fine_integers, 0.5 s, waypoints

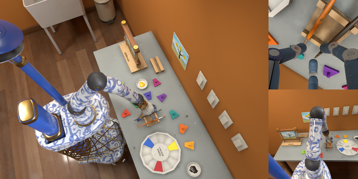R 492 -154 889, 31 -18 -93, 0 98 -19, 30, tips 0 -23 146, 19 11 146, -20 12 146. Base. Camera 310 -584 2285, 9 42 -90, 93 -36 -8
49239,-15365,88870,-493,28148,-2728,2974,0,-2265,14646,1943,1149,14641,-2026,1170,14641,0,0,0

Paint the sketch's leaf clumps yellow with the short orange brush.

47784,-17458,88074,-147,31219,-3278,3009,0,-2205,14643,1939,1148,14597,-2039,1133,14684,1,7,0
